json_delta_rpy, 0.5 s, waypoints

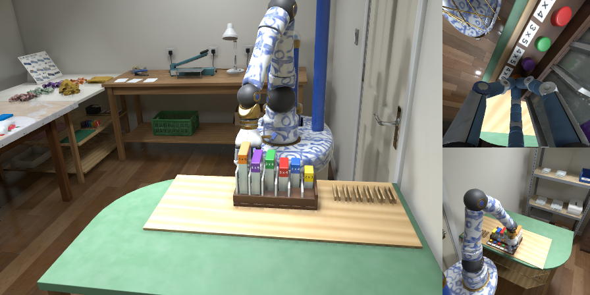R 373 -92 48, 16 -1 -99, 99 0 16, 0, tips 0 -9 145, 7 3 144, -6 3 144. Base. Camera 1473 51 596, -91 -19 -38, -18 98 -5

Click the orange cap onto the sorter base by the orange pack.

{"arm": {"position": {"x": -0.3, "y": 0.2, "z": -14.2}, "thumb": {"thumb_x": 0.0, "thumb_y": 8.0, "thumb_z": -3.6}, "index": {"index_x": -9.6, "index_y": -5.4, "index_z": -5.7}, "middle": {"middle_x": 10.2, "middle_y": -5.3, "middle_z": -5.8}}, "base": {"forward": -0.1, "left": -0.1, "turn_left": 0.0}}
